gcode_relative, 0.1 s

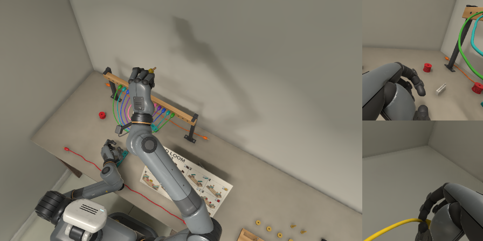R 529 26 769, 97 15 -21, 15 37 92, 0, tips 17 37 108, 24 52 109, 6 45 63, -14 43 57. L 467 205 85, 74 -9 -66, -15 -99 -3, 6, tips 17 -30 108, 25 -62 109, 6 -44 75, -13 -41 67. Base. Camera 93 -249 1465, 43 14 -89, 43 -90 7

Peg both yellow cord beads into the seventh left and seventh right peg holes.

T1 G91 G1 X-9.4 Y16.6 Z-6.4 A-1.1 B-0.9 C1.7 S0.0
T2 G91 G1 X-7.0 Y-12.8 Z3.9 A-1.9 B-1.2 C0.7 S6.1
